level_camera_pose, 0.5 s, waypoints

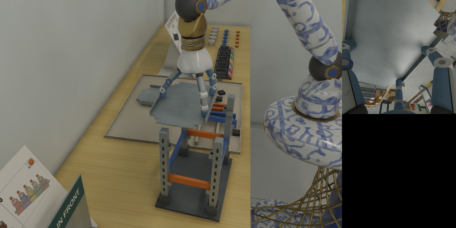R 69 448 753, 9 99 -4, 95 -10 -29, 133, tips 0 -97 136, 56 30 150, -56 32 150. Base. Camera 749, 0 55 84, 100 0 0
R517612438509599496595490471133t500500500i500500500m500500500 B500500500

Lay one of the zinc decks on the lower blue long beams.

R527613433509600496595490471142t500488492i505510498m496510498
